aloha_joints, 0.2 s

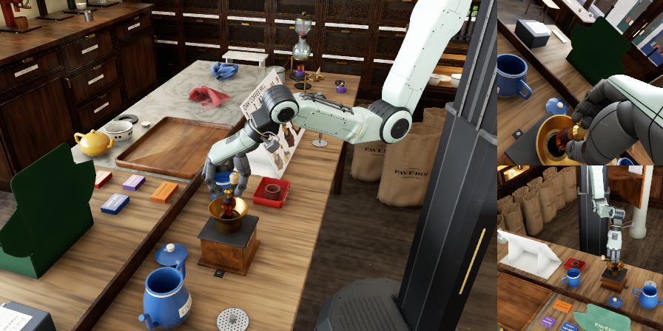R joints -17 13 102 -17 -81 26, 639 122 219, 0 -1 -100, 98 -21 0, 31, tips 19 31 148, 31 81 150, 8 81 150, -13 48 78. Torso joints 836. Base. Camera 697 994 817, -11 -85 -52, -99 13 0
[-0.290, 0.222, 1.772, -0.301, -1.414, 0.454, 0.27, 0.019, 0.031, 0.148, 0.031, 0.081, 0.150, 0.008, 0.081, 0.150, -0.013, 0.048, 0.078, 0.836, 0.000, 0.000, 0.000]

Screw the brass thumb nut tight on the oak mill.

[-0.209, 0.208, 1.788, -0.080, -1.348, 0.122, 0.27, 0.019, 0.031, 0.149, 0.030, 0.081, 0.150, 0.008, 0.081, 0.150, -0.013, 0.048, 0.080, 0.836, 0.000, 0.000, 0.000]
